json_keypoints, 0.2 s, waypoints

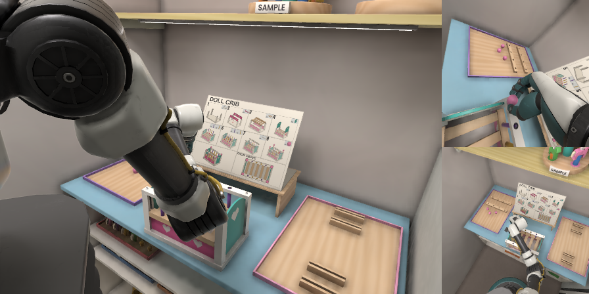R 516 -381 177, 0 0 -100, 100 -2 0, 18, tips 15 29 124, 24 62 125, 6 62 125, -10 40 64, -21 39 58. Base. Camera -291 -217 601, 85 -33 -40, -35 -94 3
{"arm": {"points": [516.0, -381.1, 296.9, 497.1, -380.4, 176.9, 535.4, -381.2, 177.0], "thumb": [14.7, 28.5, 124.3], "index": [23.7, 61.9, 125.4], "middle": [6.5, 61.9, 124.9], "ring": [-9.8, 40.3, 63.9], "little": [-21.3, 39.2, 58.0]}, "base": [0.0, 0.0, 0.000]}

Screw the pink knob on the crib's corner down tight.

{"arm": {"points": [516.7, -381.3, 297.4, 505.4, -379.2, 177.4, 528.5, -382.6, 177.4], "thumb": [17.7, 52.5, 116.3], "index": [21.7, 49.9, 121.4], "middle": [5.5, 51.9, 120.9], "ring": [-9.8, 40.4, 60.9], "little": [-20.3, 40.2, 55.0]}, "base": [0.1, 0.0, 0.000]}
